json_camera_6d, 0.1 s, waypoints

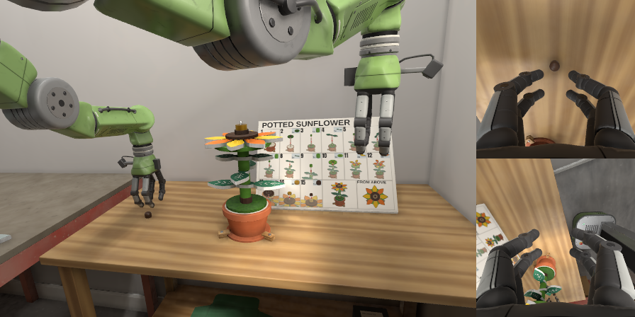R 246 -29 516, 7 96 26, -48 26 -84, 49, tips 18 -33 147, 18 32 147, -18 32 146, -18 -32 147. L -278 131 906, 7 96 26, 24 -27 93, 38, tips 18 27 147, 18 -27 147, -18 -27 147, -18 27 147. Base. Camera 402, -7 -96 -26
{"right": {"position": [0.246, -0.029, 0.516], "rotation": [0.875, 0.066, -0.480, -0.480, 0.257, -0.839], "gripper": 0.049, "thumb": [0.018, -0.033, 0.147], "index": [0.018, 0.032, 0.147], "middle": [-0.018, 0.032, 0.146], "ring": [-0.018, -0.032, 0.147]}, "left": {"position": [-0.278, 0.131, 0.906], "rotation": [-0.968, 0.001, 0.251, 0.241, -0.271, 0.932], "gripper": 0.038, "thumb": [0.018, 0.027, 0.147], "index": [0.018, -0.027, 0.147], "middle": [-0.018, -0.027, 0.147], "ring": [-0.018, 0.027, 0.147]}, "base": [0.000, 0.000, 0.000]}

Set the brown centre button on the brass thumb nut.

{"right": {"position": [0.247, -0.028, 0.516], "rotation": [0.875, 0.070, -0.480, -0.480, 0.259, -0.838], "gripper": 0.049, "thumb": [0.018, -0.033, 0.147], "index": [0.018, 0.033, 0.147], "middle": [-0.018, 0.031, 0.146], "ring": [-0.018, -0.032, 0.147]}, "left": {"position": [-0.275, 0.168, 0.914], "rotation": [-0.965, -0.002, 0.263, 0.254, -0.271, 0.929], "gripper": 0.039, "thumb": [0.019, 0.028, 0.146], "index": [0.018, -0.028, 0.147], "middle": [-0.018, -0.027, 0.146], "ring": [-0.018, 0.026, 0.146]}, "base": [0.000, 0.000, 0.001]}
